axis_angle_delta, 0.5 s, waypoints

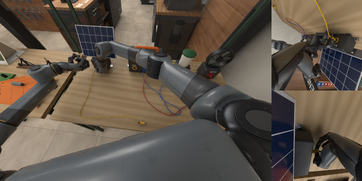R 690 141 43, 59 63 -50, -51 -19 -84, 0, tips 17 34 107, 25 56 108, 6 45 63, -14 43 56. L 654 188 177, 85 -51 15, 41 81 42, 11, tips 17 -27 108, 26 -66 109, 6 -44 75, -13 -40 67. Base. Head -14 58. Camera 115 -16 545, 51 -13 -85, -24 -97 0

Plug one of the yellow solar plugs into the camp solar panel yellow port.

right position: 1.4 -0.5 0.0; rotation: 0.25 -0.14 -0.96 0.7; thumb: 0.5 1.7 -0.9; index: -0.1 -1.7 -1.1; middle: 0.0 0.0 0.0; ring: 0.0 0.0 0.0
left position: 0.2 -0.1 0.0; rotation: 0.47 -0.72 -0.51 0.6; gripper: 1.0; thumb: -0.1 0.0 0.0; index: 0.0 0.0 0.0; middle: 0.0 0.0 0.0; ring: 0.0 0.0 0.0
base: 0.0 0.0 0.0
